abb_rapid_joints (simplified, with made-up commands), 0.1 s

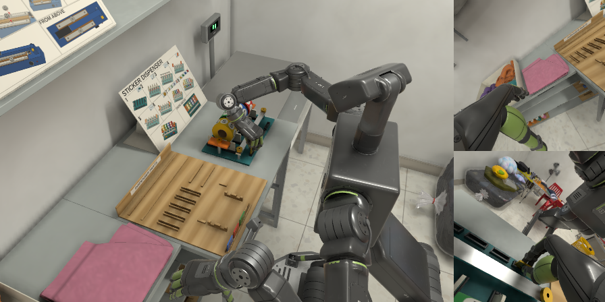R joints 86 49 -96 91 118 -107 -129, 379 -265 828, -4 1 -100, -99 12 4, 0, tips 15 38 124, 24 53 126, 7 54 125, -10 41 60, -22 41 54. L joints 139 106 -98 125 -90 95 -161, 311 440 1020, -1 0 -100, -100 0 1, 96, tips 15 12 123, 21 -106 124, 4 -106 125, -13 -107 122, -28 -104 102. Torso joints 324. Base. Camera 147 783 1792, 23 -70 -68, -95 -31 0
T_ROB_R: MoveAbsJ [86.4,49.0,-96.1,90.6,117.8,-106.5,-128.9], v10, fine, tool0;
T_ROB_R: g_MoveTo 0.3;
T_ROB_R: Set_thumb [15.2,38.2,124.4];
T_ROB_R: Set_index [23.6,53.1,126.0];
T_ROB_R: Set_middle [6.7,53.9,125.4];
T_ROB_R: Set_ring [-9.7,41.0,59.9];
T_ROB_R: Set_little [-21.6,40.7,54.0];
T_ROB_L: MoveAbsJ [138.7,106.2,-97.8,124.8,-90.4,95.2,-161.2], v10, fine, tool0;
T_ROB_L: g_MoveTo 96.0;
T_ROB_L: Set_thumb [15.1,12.0,123.1];
T_ROB_L: Set_index [21.1,-105.7,124.2];
T_ROB_L: Set_middle [4.0,-106.2,125.3];
T_ROB_L: Set_ring [-12.6,-106.9,121.5];
T_ROB_L: Set_little [-28.2,-104.4,102.2];
Set_torso [323.5];
Set_base [0.0,0.0,0.0];

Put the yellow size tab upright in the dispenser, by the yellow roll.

T_ROB_R: MoveAbsJ [86.2,48.9,-96.1,90.7,117.6,-106.2,-129.0], v20, fine, tool0;
T_ROB_R: g_MoveTo 0.0;
T_ROB_R: Set_thumb [15.9,44.4,122.5];
T_ROB_R: Set_index [22.8,49.6,124.8];
T_ROB_R: Set_middle [6.4,51.9,124.5];
T_ROB_R: Set_ring [-9.8,40.7,60.5];
T_ROB_R: Set_little [-21.4,40.6,53.9];
Set_base [0.2,-0.1,0.0];
